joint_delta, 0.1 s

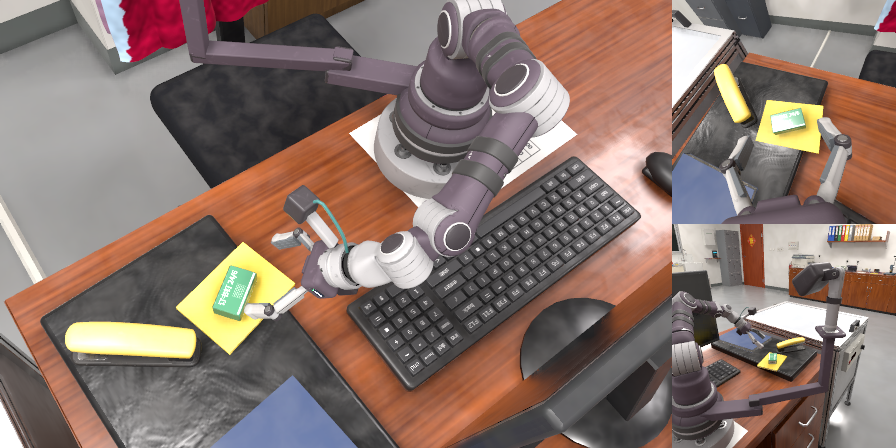R joints -19 60 -45 77 13 51 -100, 304 -184 131, -9 -71 -69, -99 13 0, 76. Camera 584 -110 781, -48 -1 -87, -15 99 7

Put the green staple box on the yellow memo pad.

done
